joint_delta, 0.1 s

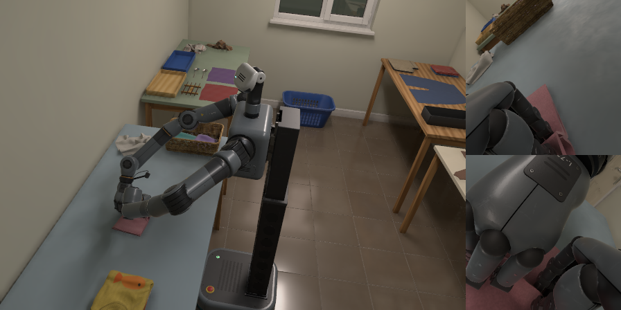R joints 81 0 -129 33 1 36 94, 567 182 824, 1 -1 -100, 3 100 -1, 3, tips 16 34 124, 24 55 125, 6 52 125, -13 47 121. L joints 52 68 -88 88 -47 38 89, 476 178 826, 1 -1 -100, -5 100 -1, 5, tips 15 -30 124, 24 -50 125, 6 -52 125, -13 -49 121. Torso joints 708. Base. Camera -18 1423 2098, 7 -82 -57, -98 -15 9

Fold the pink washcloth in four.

R521534540554444485529497t505533486i498482492m500489495r500500500 L514516496518492506520496t506464486i498519491m500511494r500501500 T505 B500500500
